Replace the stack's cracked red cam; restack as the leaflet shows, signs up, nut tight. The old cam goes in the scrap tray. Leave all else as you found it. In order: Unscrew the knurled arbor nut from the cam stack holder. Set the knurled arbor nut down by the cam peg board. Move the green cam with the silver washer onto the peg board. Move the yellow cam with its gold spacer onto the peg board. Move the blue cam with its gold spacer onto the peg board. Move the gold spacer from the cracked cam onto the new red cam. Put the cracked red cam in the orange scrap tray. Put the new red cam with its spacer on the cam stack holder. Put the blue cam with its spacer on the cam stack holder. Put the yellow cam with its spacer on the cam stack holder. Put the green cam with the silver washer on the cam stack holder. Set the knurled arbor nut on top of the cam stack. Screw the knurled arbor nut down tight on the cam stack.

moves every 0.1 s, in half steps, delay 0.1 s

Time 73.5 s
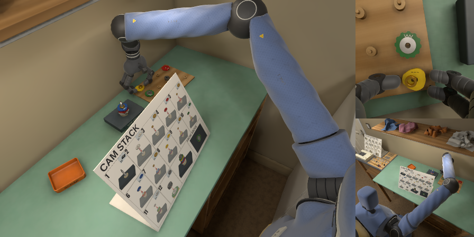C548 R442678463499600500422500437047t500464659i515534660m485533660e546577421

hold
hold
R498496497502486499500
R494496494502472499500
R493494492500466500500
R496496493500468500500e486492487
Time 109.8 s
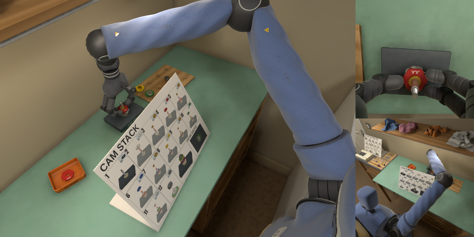C548 R431670419500600500441500419037t500469659i515529660m485529660e541565409

R499484498i500505500m500505500
R501470497e499488487
R501456497
R500452496
R501454497
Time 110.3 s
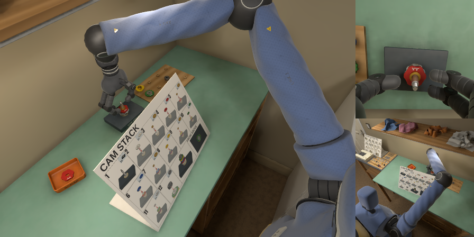C548 R430664419500600500441500419047t500464659i515534660m485534660e542561406

R505458502500502500500
R523466512500504500500
R547480526500508500500
R574492545500512500500e563496534
R593502558500516500500e577498544
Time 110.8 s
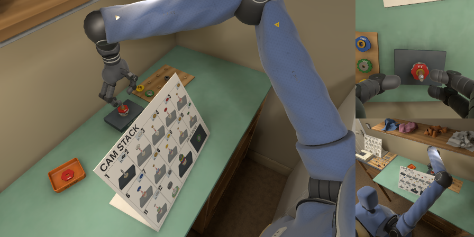C548 R437656424500600500437500422047t500464659i515534660m485534660e551558408

R599514561500516500500e584508551
R599526561500516500500e581518553
R591544555501516497500
R577558546501516497500
R552566531499514498500
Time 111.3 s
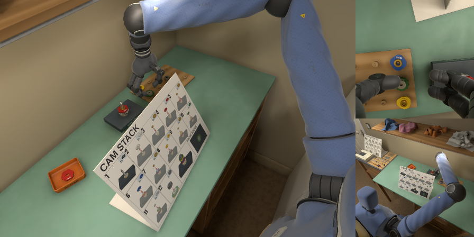C548 R462664440500600500427500432047t500464659i515534660m485534660e573563422

R529564516500510500500
R511548503502506499500e502524520
R502532499
R500520496
R502516499
